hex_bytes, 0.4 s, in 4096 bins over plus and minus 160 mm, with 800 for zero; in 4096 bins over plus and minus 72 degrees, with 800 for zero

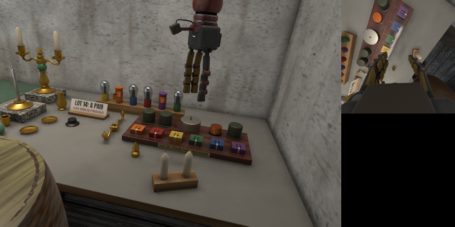R 90 192 617, 0 100 -2, 30 -2 -95, 66. Camera 423, 3 40 91, 100 -8 0

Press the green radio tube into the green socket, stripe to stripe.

8CF2C2926808807B959F5
